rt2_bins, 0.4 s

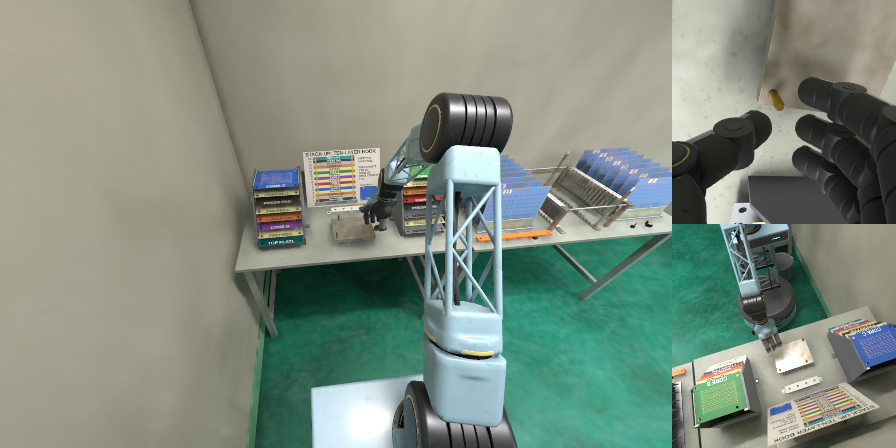R 818 -73 117, 23 5 -97, 95 20 23, 17, tips 0 -22 176, 30 19 178, 0 19 178, -30 19 178. Base. Head -6 43. Camera 22 194 877, 73 -8 -68, -11 -99 0

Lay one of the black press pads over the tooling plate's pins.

0 122 131 135 130 107 80 235 128 130 127 128 128 128 128 128 128 128 128 128 128 128 128 128 128
